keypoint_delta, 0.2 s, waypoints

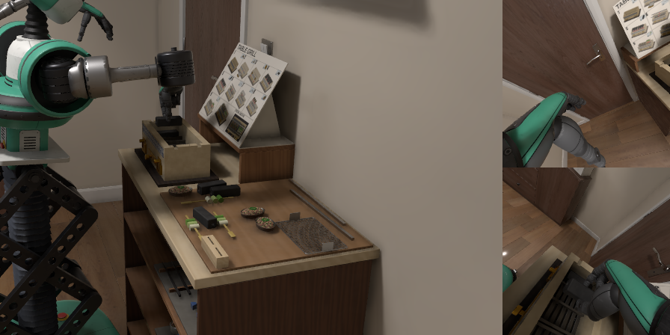R -265 550 1974, 3 100 -7, -37 8 93, 14, tips 15 26 124, 16 66 125, 6 45 62, -10 42 56, -22 41 51. L -573 336 2268, 0 100 0, -85 0 -53, 96, tips 15 12 123, 21 -106 124, 4 -106 125, -13 -107 122, -28 -104 102. Base. Camera 1525, 2 34 94, 100 -5 0

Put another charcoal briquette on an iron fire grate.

R502528497494502517504499491t501515496i502486496m500500500r500500500l500500500 L500500500500499500500500500 B500500500
